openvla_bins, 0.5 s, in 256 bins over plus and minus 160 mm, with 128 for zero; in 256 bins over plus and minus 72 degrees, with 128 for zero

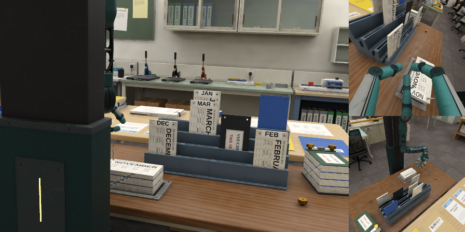R -190 23 1244, 82 57 8, -16 36 -92, 23, tips 0 -20 153, 17 10 152, -17 10 152. Base. Camera 461, 4 -98 -19

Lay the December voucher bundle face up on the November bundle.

185 93 142 157 159 154 39 128 128 128 128 128 128 128 128 128 128 128 128
